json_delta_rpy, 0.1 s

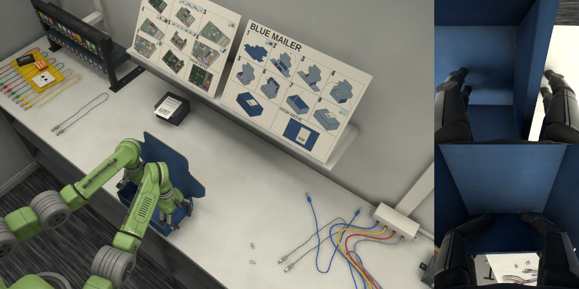R 543 -158 886, -1 -28 -96, 100 -9 1, 49, tips 18 -33 147, 18 32 147, -18 32 147, -18 -33 146. L 575 55 863, 1 -1 -100, 11 99 -1, 126, tips 18 74 146, 18 -75 146, -18 -74 146, -18 74 147. Base. Camera 110 -602 2168, 50 32 -81, 54 -84 0

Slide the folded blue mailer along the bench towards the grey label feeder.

{"right": {"grip": 0.37}, "left": {"grip": 0.93, "index": {"index_x": 0.0, "index_y": 0.4, "index_z": 1.1}}, "base": {"forward": 4.1, "left": 2.4, "turn_left": 0.0}}
